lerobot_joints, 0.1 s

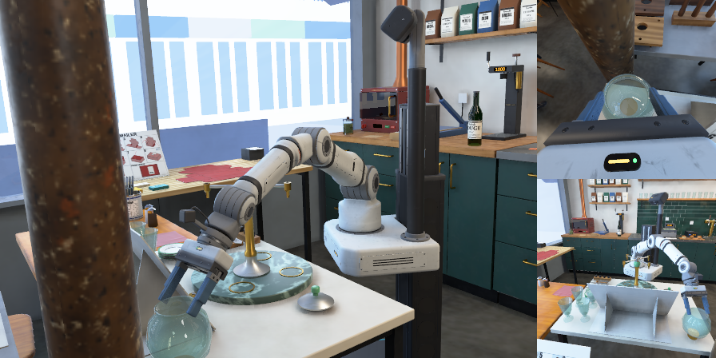R joints -54 59 49 -18 29 24, 608 691 151, 53 47 -70, 67 -75 0, 80. Torso joints 399. Base. Camera 495 1560 557, -8 -98 -20, -99 9 -5
{"j1.pos": -53.7, "j2.pos": 59.0, "j3.pos": 48.5, "j4.pos": -18.0, "j5.pos": 29.0, "j6.pos": 24.3, "grip.pos": 73, "t1.pos": 399.0, "forward.pos": 0.0, "left.pos": 0.0, "turn_left.pos": 0.0}

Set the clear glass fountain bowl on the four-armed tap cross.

{"j1.pos": -54.0, "j2.pos": 57.8, "j3.pos": 47.7, "j4.pos": -18.0, "j5.pos": 31.5, "j6.pos": 24.2, "grip.pos": 64, "t1.pos": 399.0, "forward.pos": 0.1, "left.pos": 0.0, "turn_left.pos": 0.0}
